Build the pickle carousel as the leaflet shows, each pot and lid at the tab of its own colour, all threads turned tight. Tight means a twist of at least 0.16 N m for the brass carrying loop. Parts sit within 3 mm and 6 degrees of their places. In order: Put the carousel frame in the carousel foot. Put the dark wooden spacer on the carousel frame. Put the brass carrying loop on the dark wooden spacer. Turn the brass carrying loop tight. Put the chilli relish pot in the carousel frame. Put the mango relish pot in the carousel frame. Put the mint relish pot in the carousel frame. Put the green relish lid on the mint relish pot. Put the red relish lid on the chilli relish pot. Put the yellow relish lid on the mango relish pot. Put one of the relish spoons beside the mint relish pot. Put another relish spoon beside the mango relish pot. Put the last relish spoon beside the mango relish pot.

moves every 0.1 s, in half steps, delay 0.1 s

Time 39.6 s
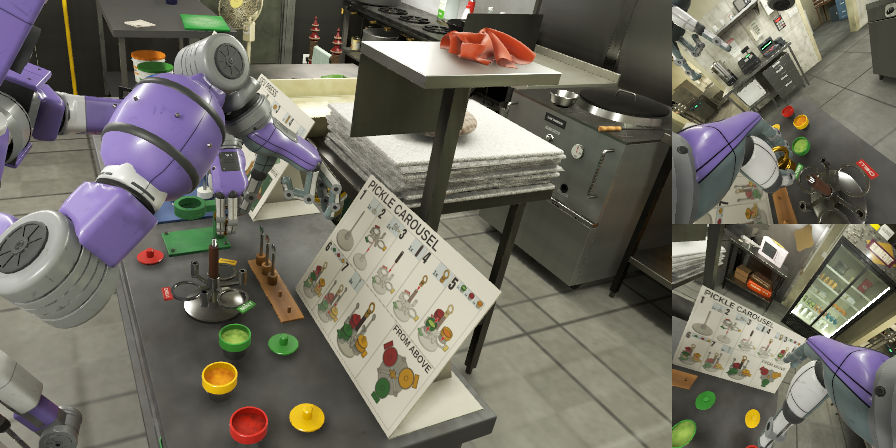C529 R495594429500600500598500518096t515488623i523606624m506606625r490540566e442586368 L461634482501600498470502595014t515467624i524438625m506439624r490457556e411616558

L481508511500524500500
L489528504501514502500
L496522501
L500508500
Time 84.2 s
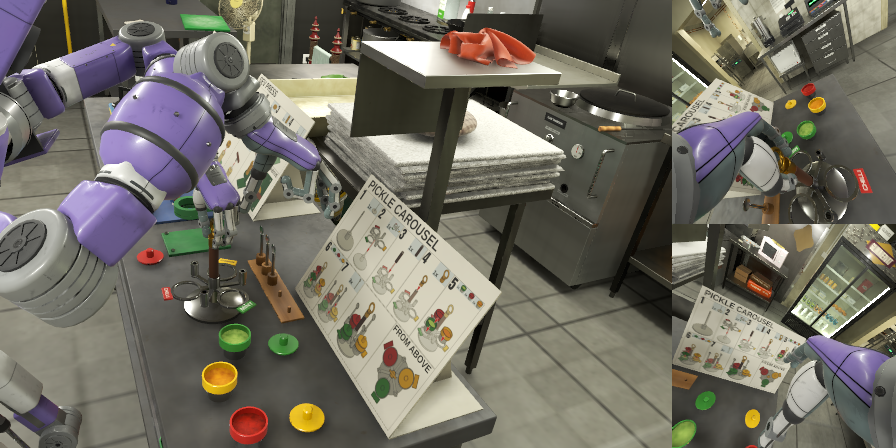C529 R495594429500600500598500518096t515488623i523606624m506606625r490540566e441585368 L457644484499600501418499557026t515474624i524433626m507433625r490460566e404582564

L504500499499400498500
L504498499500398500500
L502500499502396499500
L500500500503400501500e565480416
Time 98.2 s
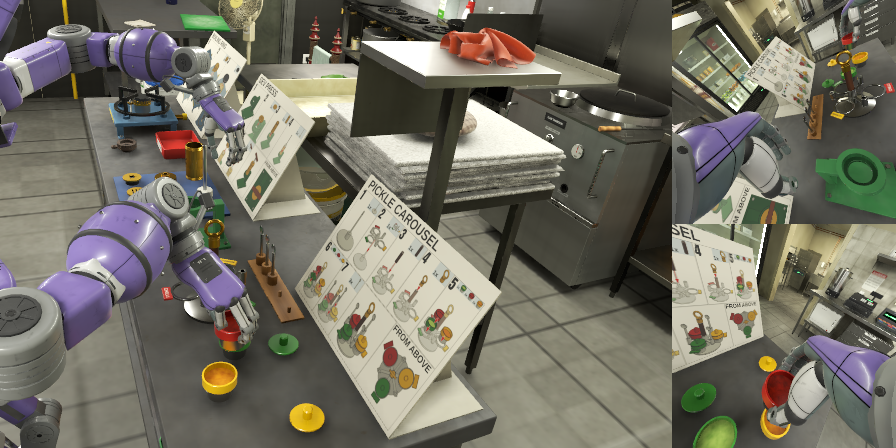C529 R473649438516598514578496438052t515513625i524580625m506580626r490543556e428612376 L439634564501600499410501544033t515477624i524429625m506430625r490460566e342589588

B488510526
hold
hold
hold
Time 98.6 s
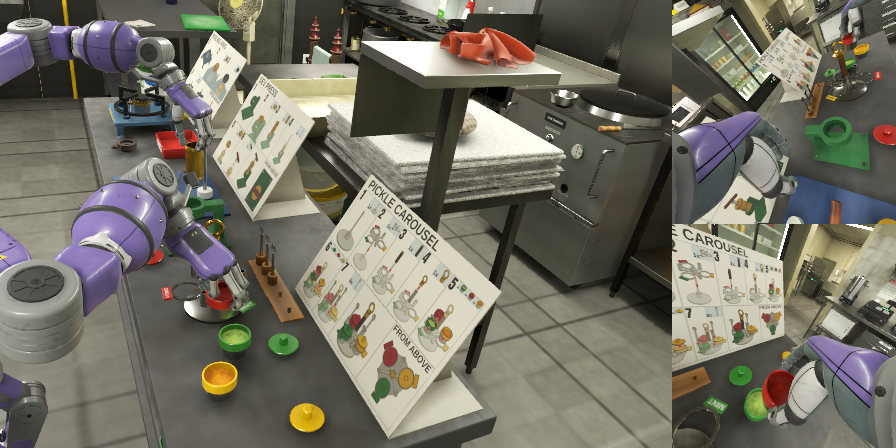C529 R469649448515598515582496443052t515513625i524580625m506580626r490543556e428612381 L427634572501600499407501538033t515477624i524430625m506430625r490460566e332589589

hold
hold
hold
hold
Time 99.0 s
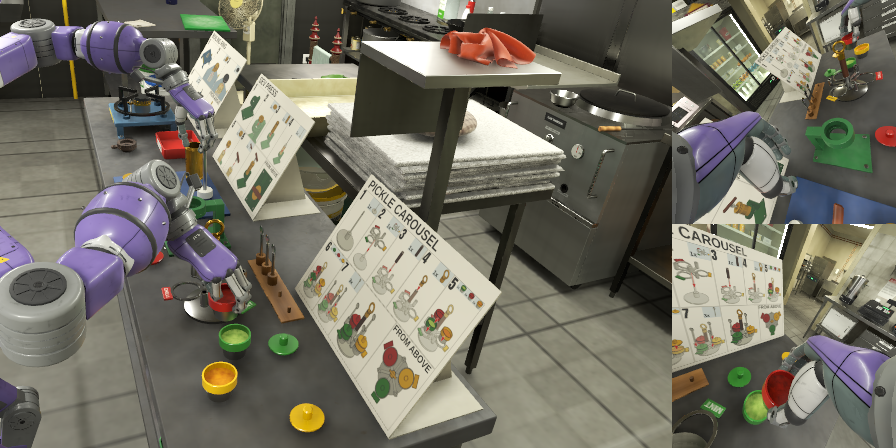C529 R469650448515598515582496443052t515513625i524580625m506580626r490543556e429612381 L428634572500600500408501538033t515477624i524430625m506430625r490460566e332589589

hold
hold
R466502517500510500500
R433506538500520500500e534492545
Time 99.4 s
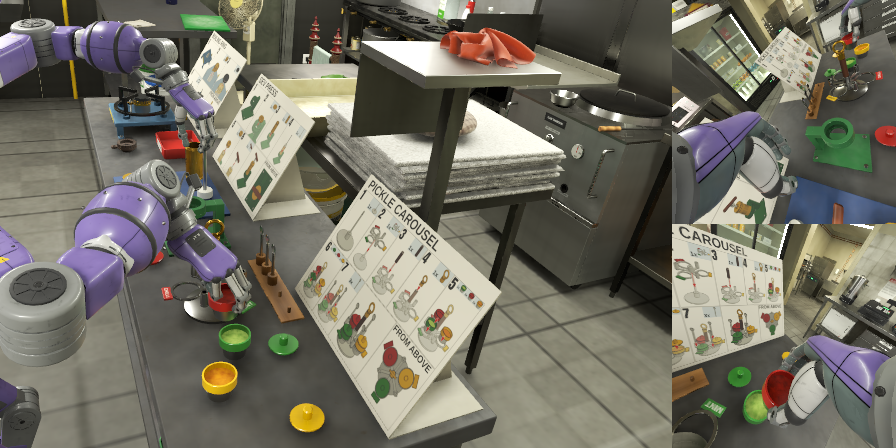C529 R469650448515598515582496442052t515513625i524580625m506580626r490543556e429612383 L428634572500600500408501538033t515477624i524430625m506430625r490460566e332589589

R423508546500522500500e547448562
R428506542500522500500e547416568
R429506537499522503500t501513498i499496500e542414583
R422506538499524503500e536422597
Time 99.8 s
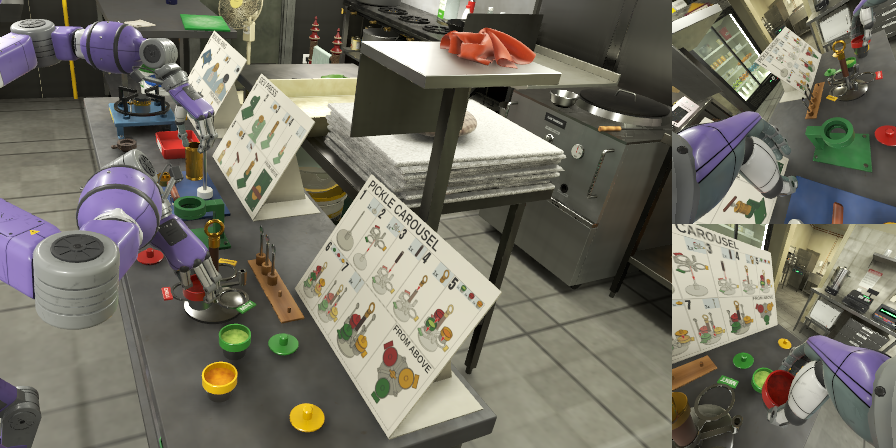C529 R453652457517598513572497430052t515513625i524580625m506580626r490543556e439599397 L428634572500600500407500538033t515477624i524430625m506430625r490460566e332589589

R414506543499526503500e530436619
R415506547498528501500e522448626
R428506548498526501500e510456622
R464506546499524503500e499464594
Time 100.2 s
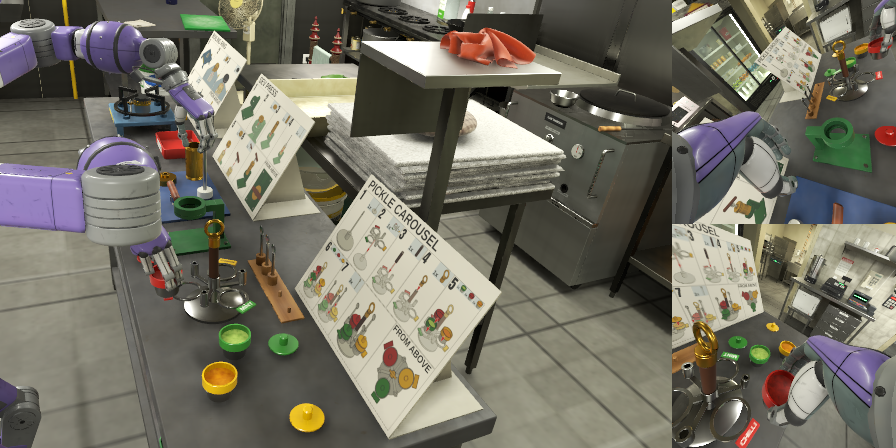C529 R436653466519598509557496418052t515514624i523580625m506581626r490543556e443587423 L428635572500600500407500538033t515477624i524430625m506430625r490460566e332589589

R502504546501522502500e492462565
R542502544501520502500e487452545
R567504541501516502500e485450535
R555520528500510500500e490470529
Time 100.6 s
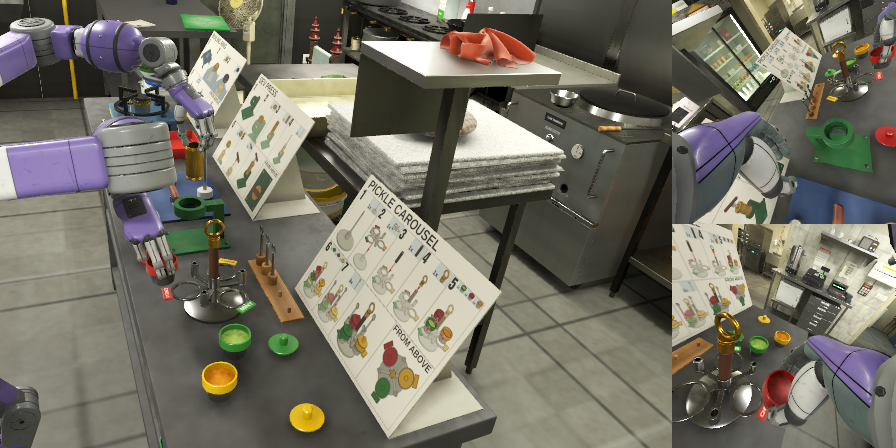C529 R439654475520598506543497410052t515514624i523580625m506581626r490543556e441578435 L428634572500600500408501538033t515477624i524430625m506430625r490460566e332589589

R532528516e496496523
R513522506500502500500
hold
hold
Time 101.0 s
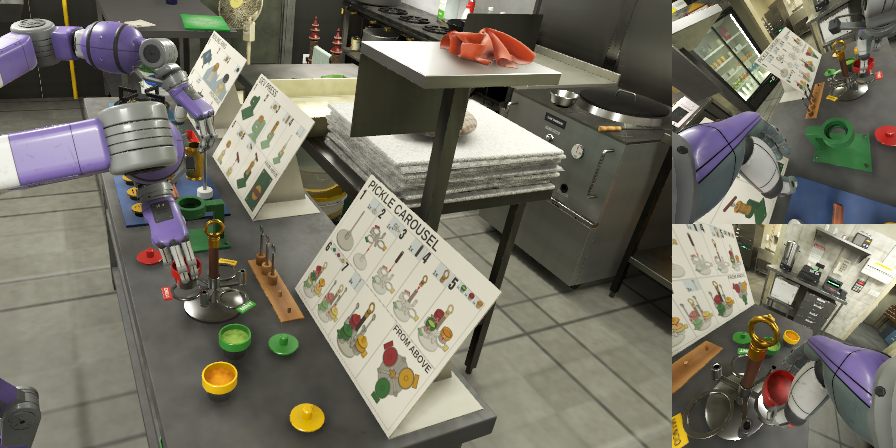C529 R445659479520598505540497408052t516514624i523580625m506581626r490543556e440578438 L428635572500600500407500538033t515477624i524430625m506430625r490460566e332589589

hold
R497508499
R497518499
R497520499
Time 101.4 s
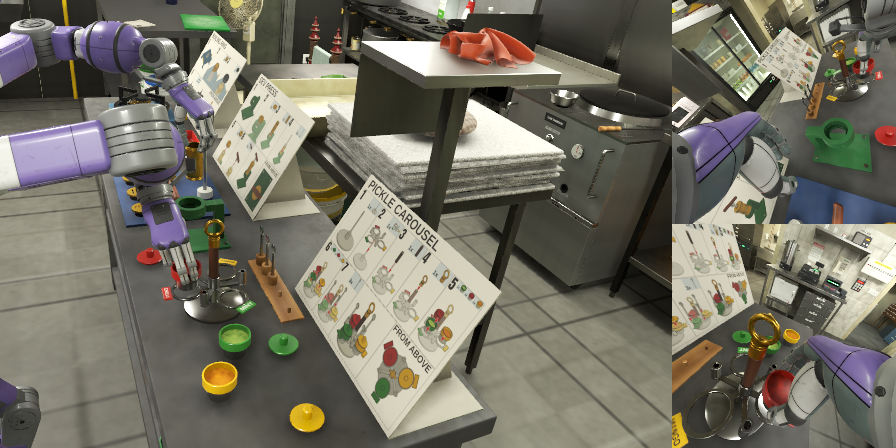C529 R445661478520598505540497408052t516514624i523580625m506581626r490543556e441580438 L428634572500600500407501538033t515477624i524430625m506430625r490460566e332589589

R500518500
R500518500
R500518500
R500518500t500512499m500493498
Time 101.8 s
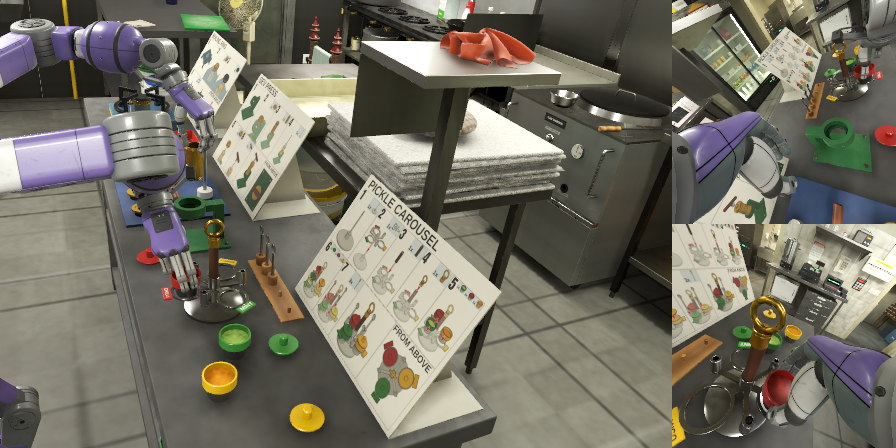C529 R445665478520598505540497408052t516514624i523580625m506581626r490543556e441582439 L428634572500600500407501538033t515477624i524430625m506430625r490460566e332589589

R500518500
R500516500
R500516500
R500510500
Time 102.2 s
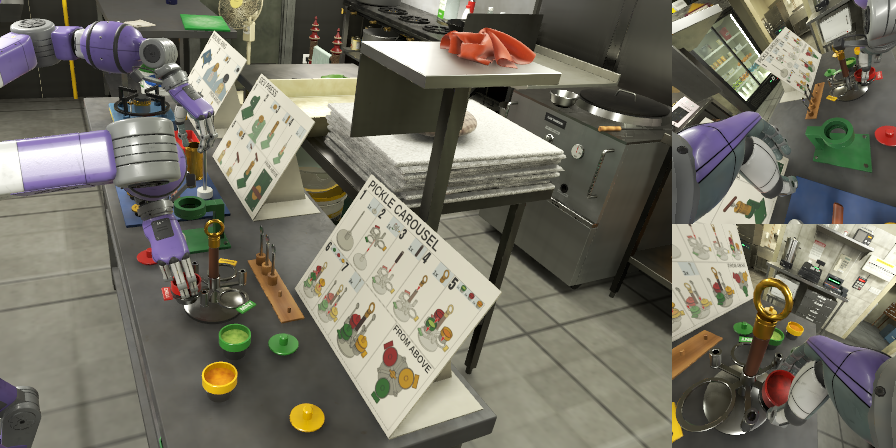C529 R445669478520598505540497408052t515514624i523580625m506581625r490543556e441585440 L428634572500600500407501538033t515477624i524430625m506430625r490460566e332589589

hold
hold
Rt499509499i500496500m500495499
Rt500503500i500499500m500498500
Rt500499500i500501500m500501500
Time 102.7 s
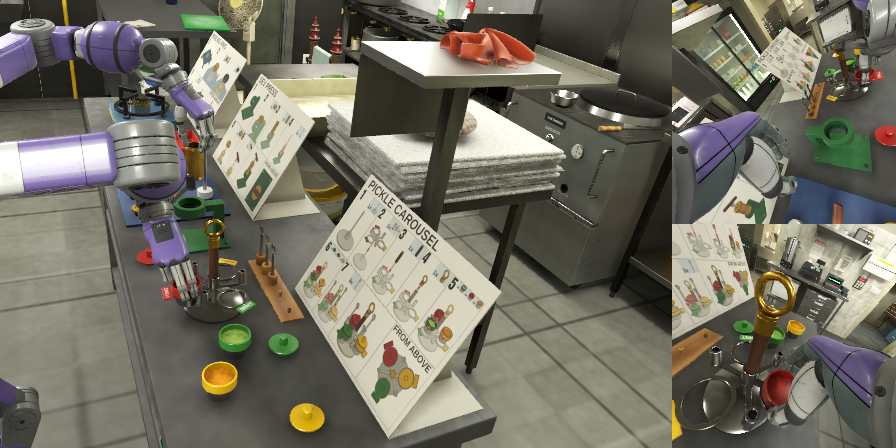C529 R445669478520598505540497408052t515513624i524580626m506581625r490543556e442585440 L428634572500600500407501538033t515477624i524430625m506430625r490460566e332589589

Rt500499500i500501500m500501500
Rt500498500i500502500m500502500
Rt500498500i500503500m500502500
Rt500494500i500506500m500505500r500499502
Rt500494500m500505500r500499505
Ri500504500r500497506
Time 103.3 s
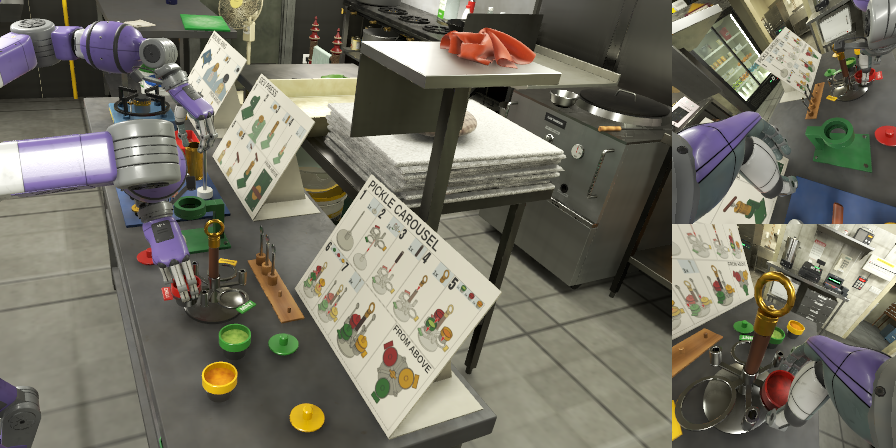C529 R445669478520598505540497408065t515507625i524587626m506587625r490542558e441585440 L428634572500600500407501538033t515477624i524430625m506430625r490460566e332589589

Rr500498506
Rr500499505
hold
Rr500500502
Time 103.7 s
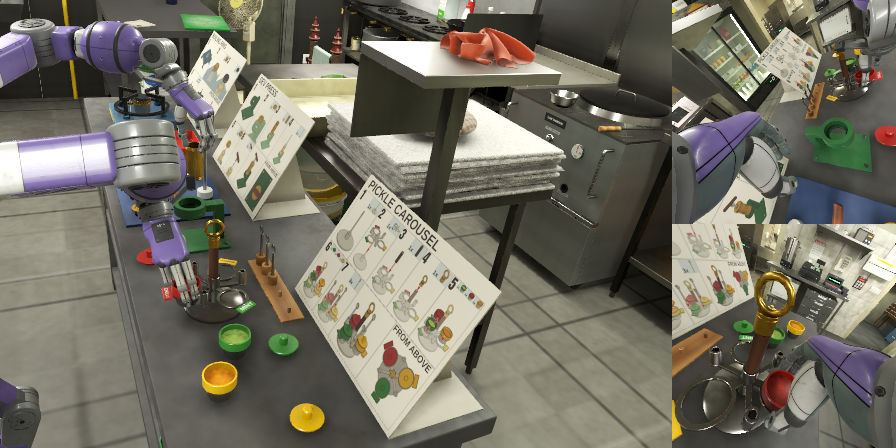C529 R445669478520598505540497408068t515505625i524588626m506588625r490540565e441585440 L428634572500600500407501538033t515477624i524430625m506430625r490460566e332589589

hold
hold
R500478500t500498500i500502500m500503500
R500454500498498501500
R504438492498490505500i500502500
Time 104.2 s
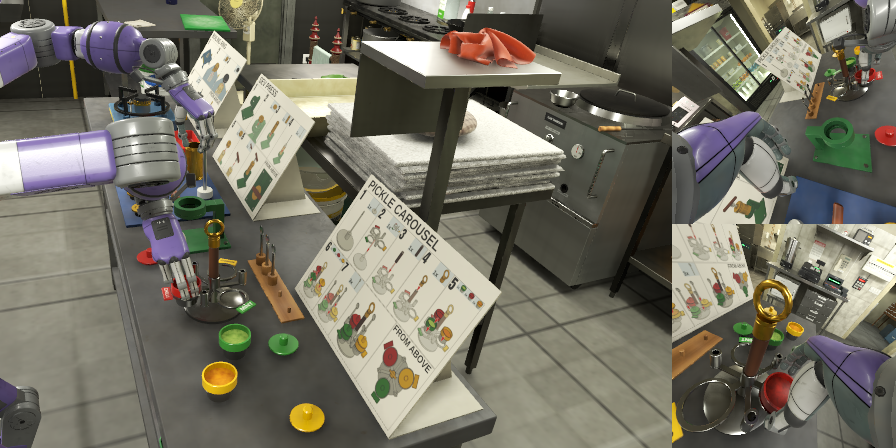C529 R445664478520598505541496409071t515504625i524590626m506590625r490540566e441582439 L428634572500600500408501538033t515477624i524430625m506430625r490460566e332589589

R510438481495480508500
R523462459489472511500e496466444
R534490438487468511500e496478433
R537506428487468511500
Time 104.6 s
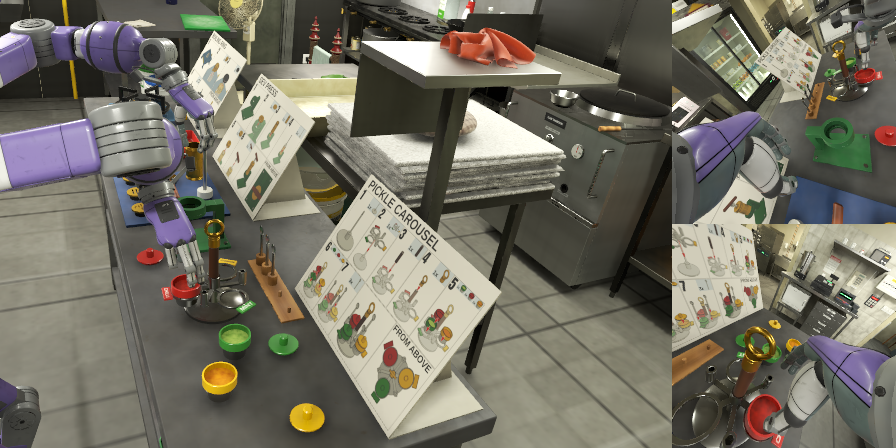C529 R449656470512599501557494418072t515503625i524591626m506591625r490540566e440575427 L428635572500600499408501538033t515477624i524430625m506430625r490460566e332589589

R538508426485468512500
R539510428485468510500
R539508428486468509500e487508415
R539508428487468511500e485530403
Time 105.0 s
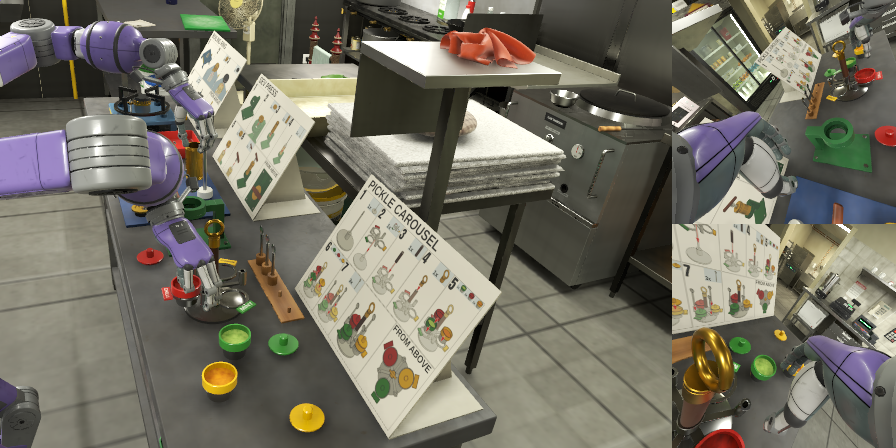C529 R457658454504600493576492435072t515503625i524591626m506591625r490540566e439575410 L428635572500600500407501538033t515477624i524430625m506430625r490460566e332589589

R538508426485466512500e480542401
R537508428486468509500e474542407
R537508428486468509500e468546409
R538508430486468509500e462546416 Le500504500
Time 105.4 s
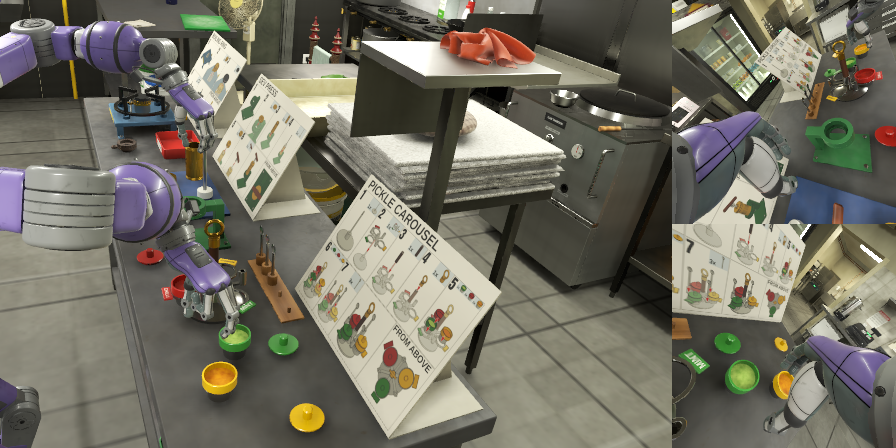C529 R465660439499599483590494456072t515503625i524591626m506591625r490540566e433584389 L428635572500600500407501538033t515477624i524430625m506430625r490460566e332589589

R536512431486468509500e459542426
R527520447489476506500e468538450 Le502496499
R516528464493484505500e481530473
R508520482496492501500e491516488
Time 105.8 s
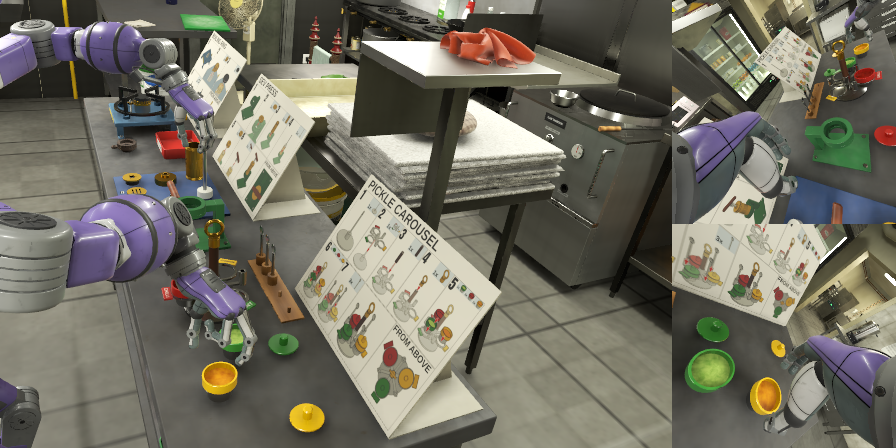C529 R472664426497597475596496474073t515503625i524591626m506591625r490540566e427592377 L428634572501600500408501538033t515477624i524430625m506430625r490460566e332589589

R502510495e499508496
Re500502500
R498498501500500500500
hold
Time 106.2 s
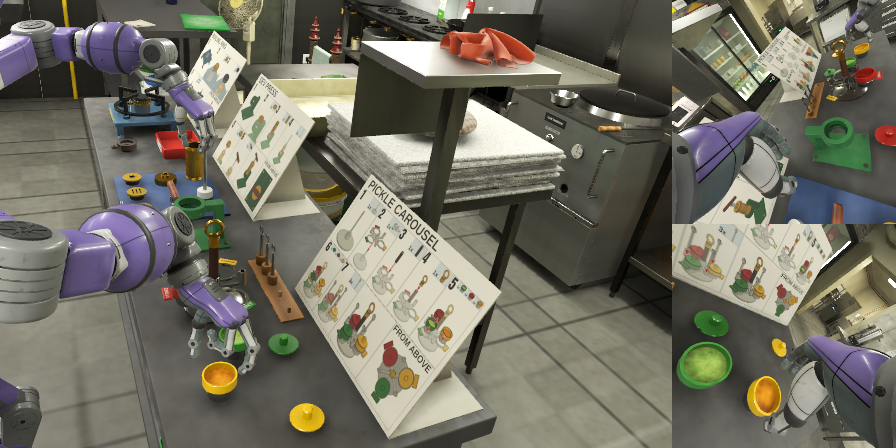C529 R472665426497597474597496475073t515503625i524591626m506591625r490540566e426593376 L428634572501600500407501538033t515477624i524430625m506430625r490460566e332590589

R500504500
R503520501
R501536502
R500544500
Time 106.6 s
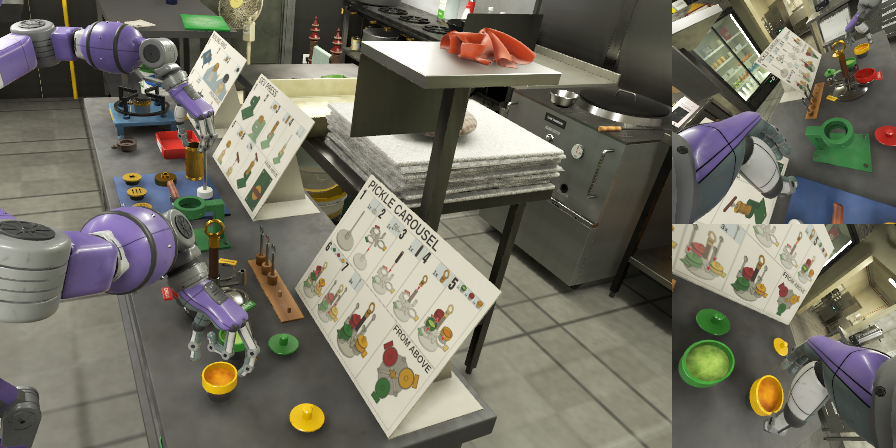C529 R472669426497597474597496475073t515503625i524591626m506591625r490540566e427594378 L428635572500600500407501538033t515477624i524430625m506430625r490460566e332590589

R500542500
R500526500
hold
R500500500
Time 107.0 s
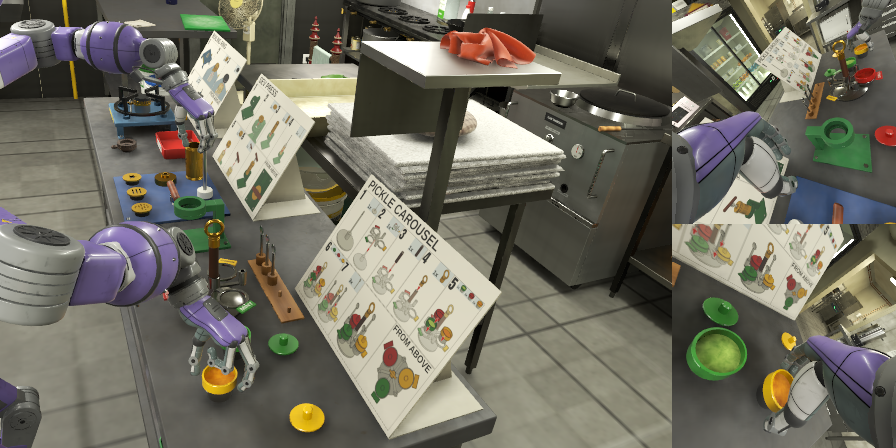C529 R472675426497597474597496475073t515503625i524591626m506591625r490540566e429596379 L428634572500600500408501538033t515477624i524430625m506430625r490460566e332590589

hold
Rt500502500i500498500m500497500
Rt500508500i500493500m500492500
Rt500511500i500489500m500488500
Rt500510500i500489500m500490500
Rt500503500i500499500m500498500
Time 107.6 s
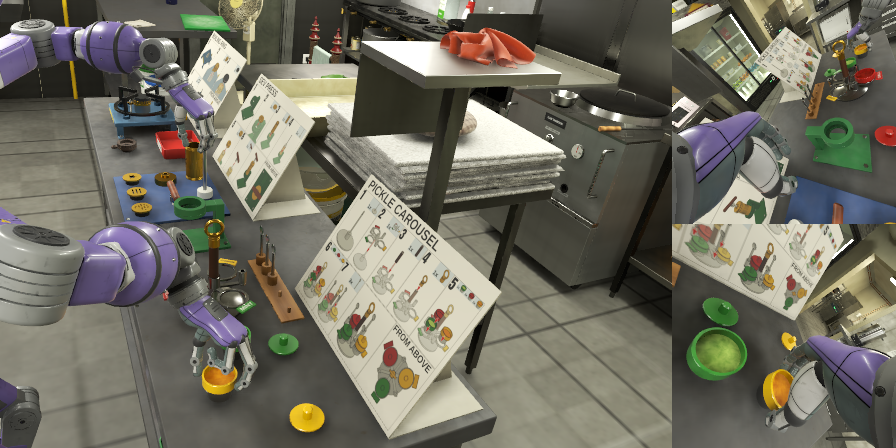C529 R472675426497597474597496475055t515512625i524582626m506581626r490540566e429596379 L428634572500600500407501538033t515477624i524430625m506430625r490460566e332590589

Rt500507499i500500499m500498499r500500498
Rt500511499i499498500m500496499r500500497
hold
Rt500511499i499493500m500491499r500500497
Ri500493499r500500497
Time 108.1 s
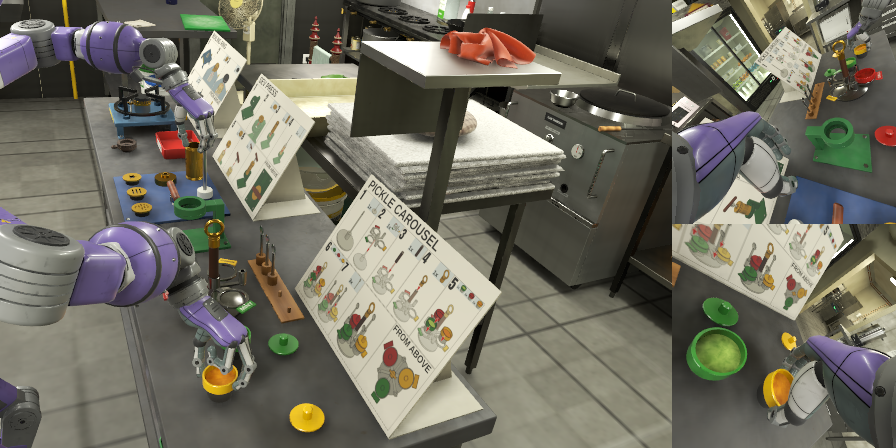C529 R472675426497597474597496475052t515514624i523581626m506581625r490540563e429596379 L428634572500600500407501538033t515477624i524430625m506430625r490460566e332590589

hold
R500496500r500500497
R500478500
R501456504t500512499i499496500r500501497
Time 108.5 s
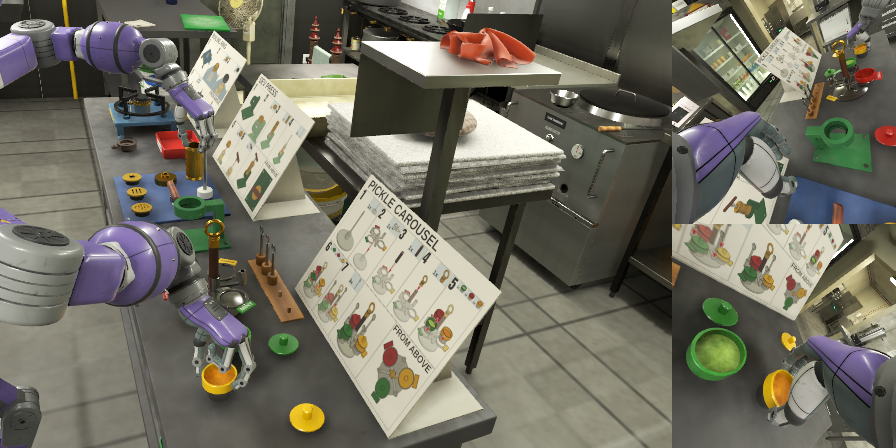C529 R472673426497597474597496475052t515513625i524580625m506580626r490540559e428596378 L428635572500600500407500538033t515477624i524430625m506430625r490460566e332590589

R501436521500498500500
R503424542500496500500
R503430565500494500500m500493498r500501499
R504436586498494501500
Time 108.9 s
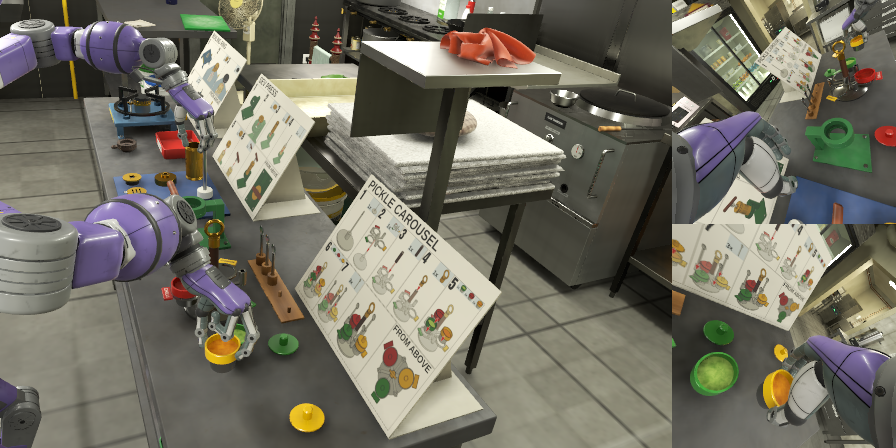C529 R472658434498597475597496478052t515513625i523580625m506580626r490541557e430591382 L428634572500600500407501538033t515477624i524430625m506430625r490460566e332590589

R507442592498494501500
R507442593500494500500r500501499e533460577
R507442593500494500500e528460579
R505442594500494500500e524466581
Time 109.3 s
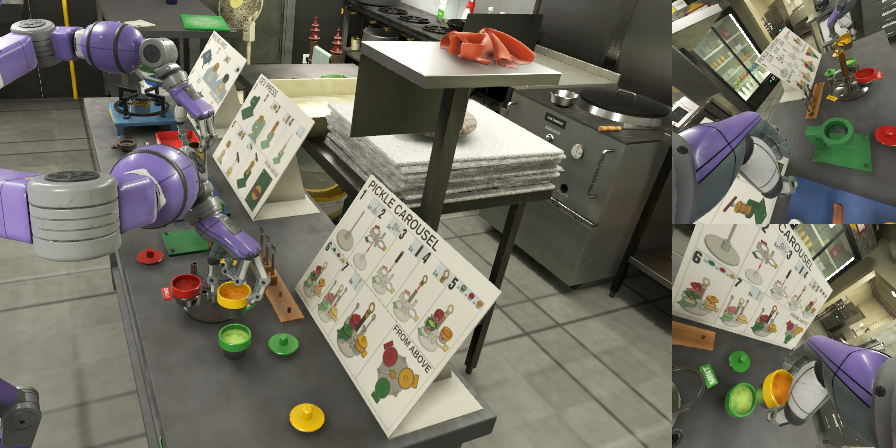C529 R474645454499597474598496482052t515513625i523580625m506580625r490543556e437583399 L428634572501600500408501538033t515477624i524430625m506430625r490460566e332589589

R505446592501494502500e517470579
R505442594502494499500e513468585
R506440596502494499500
R507440593500494500500
